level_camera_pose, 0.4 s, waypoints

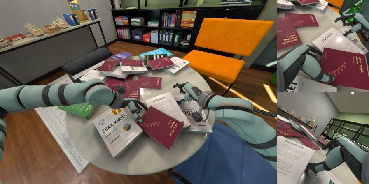R 143 349 301, -40 80 44, -14 -53 84, 40, tips 25 4 103, 12 75 105, 5 37 62. L -14 356 203, 62 55 -55, -28 -50 -82, 45, tips 13 -3 104, 16 -84 104, 5 -36 62. Base. Head 15 24. Camera 1145, -7 72 69, 99 10 0
R536587325460580544486447584040t500500500i500500500m500500500 L496589301562555445472450418045t500500500i500500500m500500500 B500500500 E500500

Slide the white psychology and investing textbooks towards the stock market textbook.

R537579326460580544487447584052t491490498i500501500m500501500 L495579300562555444471450418042i498505501m500500501
